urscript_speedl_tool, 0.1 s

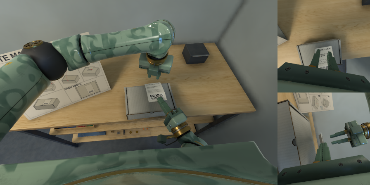R 89 450 230, -46 1 89, -2 -100 0, 0. L 64 407 327, 5 98 18, 97 -1 -26, 24. Base. Camera 1408, 0 86 51, 100 0 0

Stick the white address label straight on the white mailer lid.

speedl(in_tool([0.006, -0.173, 0.016, 0.00, 0.00, 0.00]), a=5) # right
rq_move(255) # right
speedl(in_tool([-0.039, 0.002, 0.170, 0.00, 0.00, 0.00]), a=5) # left
rq_move(199) # left
set_base([0.000, 0.000, 0.00])
